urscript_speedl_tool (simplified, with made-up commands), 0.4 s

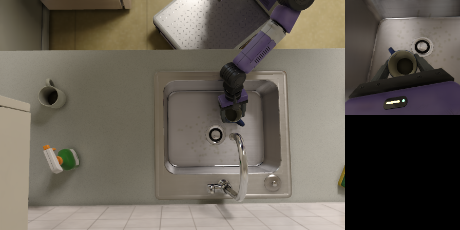R 279 1354 113, 17 84 -51, -95 0 -31, 76. Camera 2159, 1 100 9, 100 -1 0

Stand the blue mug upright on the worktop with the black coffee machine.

speedl(in_tool([0.061, 0.028, -0.113, 0.00, 0.00, 0.00]), a=5)
rq_move(103)
